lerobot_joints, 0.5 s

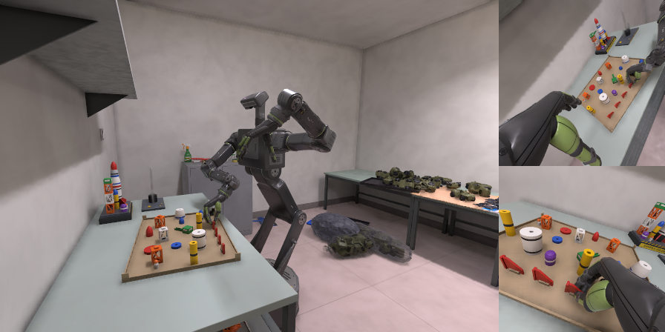R joints 56 -8 -93 80 10 -84 121, 458 179 31, 20 33 -92, 94 -34 7, 0, tips 15 39 124, 24 53 125, 6 54 125, -10 40 66, -21 39 59. L joints 104 80 -75 74 111 -90 -40, 442 501 365, 1 -1 -100, -76 65 -1, 96, tips 15 12 123, 21 -106 124, 4 -106 125, -13 -107 122, -28 -104 102. Torso joints 444. Base. Camera 932 1115 459, -59 -79 -15, -80 60 0
{"right_j1.pos": 56.5, "right_j2.pos": -7.6, "right_j3.pos": -93.2, "right_j4.pos": 80.4, "right_j5.pos": 10.5, "right_j6.pos": -83.7, "right_j7.pos": 121.2, "right_grip.pos": 0, "right_thumb_x.pos": 15.1, "right_thumb_y.pos": 38.8, "right_thumb_z.pos": 124.0, "right_index_x.pos": 23.6, "right_index_y.pos": 53.3, "right_index_z.pos": 125.3, "right_middle_x.pos": 5.8, "right_middle_y.pos": 53.8, "right_middle_z.pos": 124.8, "right_ring_x.pos": -9.9, "right_ring_y.pos": 40.1, "right_ring_z.pos": 65.8, "right_little_x.pos": -21.0, "right_little_y.pos": 39.0, "right_little_z.pos": 59.2, "left_j1.pos": 104.0, "left_j2.pos": 79.6, "left_j3.pos": -75.3, "left_j4.pos": 74.0, "left_j5.pos": 110.8, "left_j6.pos": -90.2, "left_j7.pos": -40.3, "left_grip.pos": 100, "left_thumb_x.pos": 15.1, "left_thumb_y.pos": 12.0, "left_thumb_z.pos": 123.1, "left_index_x.pos": 21.1, "left_index_y.pos": -105.7, "left_index_z.pos": 124.2, "left_middle_x.pos": 4.0, "left_middle_y.pos": -106.2, "left_middle_z.pos": 125.3, "left_ring_x.pos": -12.5, "left_ring_y.pos": -106.9, "left_ring_z.pos": 121.5, "left_little_x.pos": -28.1, "left_little_y.pos": -104.4, "left_little_z.pos": 102.2, "t1.pos": 443.7, "forward.pos": 0.0, "left.pos": 0.0, "turn_left.pos": 0.0}

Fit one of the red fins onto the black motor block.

{"right_j1.pos": 57.1, "right_j2.pos": -6.9, "right_j3.pos": -92.5, "right_j4.pos": 82.0, "right_j5.pos": 11.0, "right_j6.pos": -84.6, "right_j7.pos": 120.4, "right_grip.pos": 0, "right_thumb_x.pos": 22.7, "right_thumb_y.pos": 85.1, "right_thumb_z.pos": 93.1, "right_index_x.pos": 18.2, "right_index_y.pos": 30.5, "right_index_z.pos": 112.1, "right_middle_x.pos": 4.2, "right_middle_y.pos": 30.4, "right_middle_z.pos": 109.7, "right_ring_x.pos": -9.9, "right_ring_y.pos": 40.1, "right_ring_z.pos": 60.6, "right_little_x.pos": -20.2, "right_little_y.pos": 39.8, "right_little_z.pos": 55.1, "left_j1.pos": 104.0, "left_j2.pos": 79.7, "left_j3.pos": -75.3, "left_j4.pos": 74.1, "left_j5.pos": 110.8, "left_j6.pos": -90.2, "left_j7.pos": -40.3, "left_grip.pos": 100, "left_thumb_x.pos": 15.1, "left_thumb_y.pos": 12.0, "left_thumb_z.pos": 123.1, "left_index_x.pos": 21.1, "left_index_y.pos": -105.6, "left_index_z.pos": 124.2, "left_middle_x.pos": 4.0, "left_middle_y.pos": -106.2, "left_middle_z.pos": 125.3, "left_ring_x.pos": -12.5, "left_ring_y.pos": -106.9, "left_ring_z.pos": 121.5, "left_little_x.pos": -28.1, "left_little_y.pos": -104.4, "left_little_z.pos": 102.2, "t1.pos": 443.7, "forward.pos": -0.1, "left.pos": 0.1, "turn_left.pos": 0.0}
